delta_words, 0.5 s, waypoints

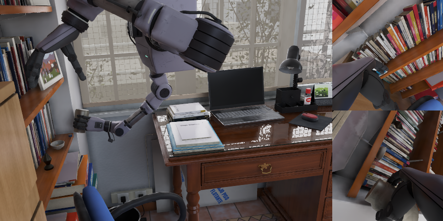R -501 596 1498, -85 -3 53, -49 -34 -80, 66, tips 15 5 125, 24 85 126, 5 86 126, -14 87 122, -36 83 109. L -282 162 729, 0 100 0, 96 0 29, 96, tips 15 12 123, 26 -105 124, 5 -106 125, -16 -106 122, -40 -102 103. Base. Camera 1490, -2 34 94, 100 5 0

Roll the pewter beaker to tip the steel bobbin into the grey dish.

R right 32 down 4 away 12 tipnear 17 cw 11 tipleft 9 close 15t500532496i499486499m500490498r501494500l496498500 L right 0 B500500500
